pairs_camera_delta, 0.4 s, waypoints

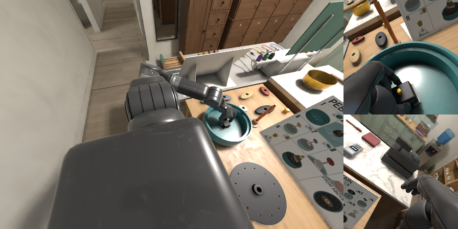R 626 131 -16, 0 55 83, 97 -22 14, 96, tips 15 -12 123, 21 106 124, 4 106 125, -13 107 122, -28 104 102. L 305 47 650, 8 73 67, -96 24 -15, 18, tips 14 -24 124, 15 -70 125, 7 -45 62, -10 -42 56, -22 -42 51. Base. Head 75 56. Camera 605, 0 -55 -83

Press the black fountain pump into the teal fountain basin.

R: position x=+0 y=-1 z=+0 rotation rx=+0.1 ry=-0.1 rz=+0.0 | L: rotation rx=+0.0 ry=+0.1 rz=+0.0 grip=+1 thumb thumb_x=+0 thumb_y=+1 thumb_z=+0 index index_x=+0 index_y=-1 index_z=+0 middle middle_x=+0 middle_y=+0 middle_z=+0 ring ring_x=+0 ring_y=+1 ring_z=+0 little little_x=+1 little_y=+0 little_z=+0 | base forward=+0 left=+0 turn_left=+0.1
